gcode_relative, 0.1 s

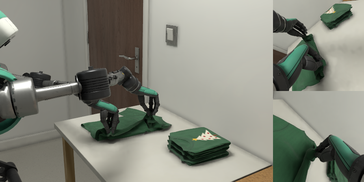R 715 -56 84, 13 -17 -98, 99 -2 14, 0, tips 15 39 124, 21 50 126, 4 49 125, -13 47 122, -27 49 109. L 510 -73 54, 2 -8 -100, -99 11 -3, 0, tips 16 -37 125, 22 -51 126, 6 -52 126, -13 -47 122, -28 -49 109. Base. Camera -24 -1119 593, 51 81 -30, 85 -53 1

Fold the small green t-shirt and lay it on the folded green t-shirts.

T1 G91 G1 X-1.2 Y-7.0 Z4.9 A0.5 B0.2 C-0.8 S0.0
T2 G91 G1 X-1.3 Y-3.0 Z1.1 A0.0 B0.0 C-0.5 S0.0
